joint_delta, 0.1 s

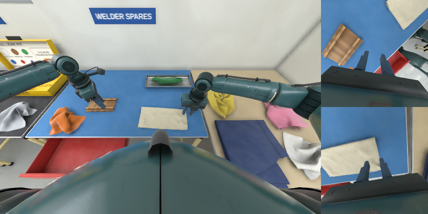R joints 75 42 -92 103 78 -75 66, 440 -146 866, 1 11 -99, -7 -99 -11, 30. L joints 74 64 -79 103 90 -82 -22, 447 288 936, 1 -18 -98, -87 -49 8, 34. Torso joints 415. Base. Head 0 52. Camera 105 0 1337, 62 0 -78, 0 -100 0

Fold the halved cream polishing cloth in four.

R495494478490489524502500 L501500500500500499500500 B500500500
